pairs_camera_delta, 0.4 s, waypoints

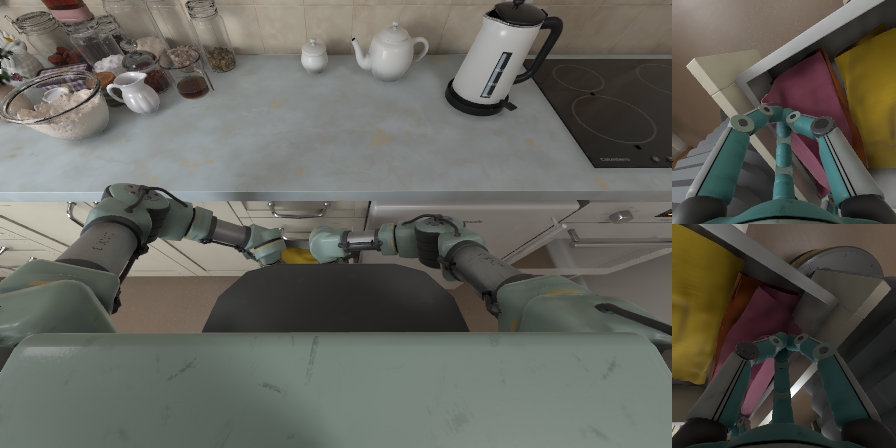R -9 203 819, 8 65 76, -1 76 -65, 0, tips 0 -2 147, 2 7 146, -9 1 145. L -205 205 816, -12 65 75, -3 -75 66, 0, tips 0 3 147, 7 -4 147, -7 -4 146. Base. Head 0 60. Camera 1384, 0 -50 -87

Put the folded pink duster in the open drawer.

R: position x=+1 y=-30 z=-11 rotation rx=+7.0 ry=+0.1 rz=-0.8 grip=+53 thumb thumb_x=+0 thumb_y=+34 thumb_z=-29 index index_x=-35 index_y=-26 index_z=-41 middle middle_x=+37 middle_y=-17 middle_z=-35 | L: position x=-1 y=-19 z=-11 rotation rx=+4.1 ry=+0.2 rz=+0.6 grip=+53 thumb thumb_x=+0 thumb_y=-33 thumb_z=-27 index index_x=-40 index_y=+22 index_z=-41 middle middle_x=+39 middle_y=+23 middle_z=-40 | base forward=+0 left=+0 turn_left=+0.0
